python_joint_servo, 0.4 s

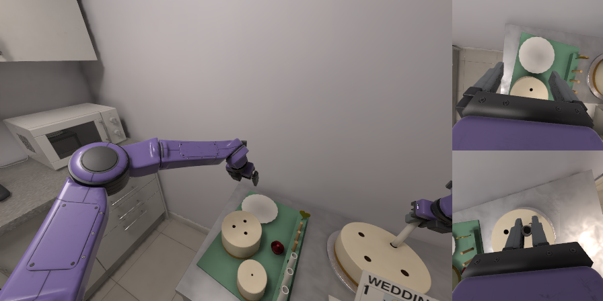R joints 120 57 50 74 78 63 12, 667 -472 242, 49 -11 -86, -23 -97 0, 20. L joints 121 25 55 81 86 60 24, 669 118 275, 49 -10 -87, -20 -98 0, 94. Torso joints 759. Base. Camera 136 27 720, 82 27 -50, 31 -95 0
right.servo_j([2.086, 0.997, 0.877, 1.292, 1.360, 1.096, 0.210])
right.gripper.move(0.020)
left.servo_j([2.116, 0.437, 0.953, 1.421, 1.507, 1.053, 0.424])
left.gripper.move(0.094)
torso.move(0.759)
base.move(0.000, 0.000, 0.000)

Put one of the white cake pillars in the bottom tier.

right.servo_j([2.015, 0.985, 0.870, 1.289, 1.346, 1.022, 0.276])
right.gripper.move(0.000)
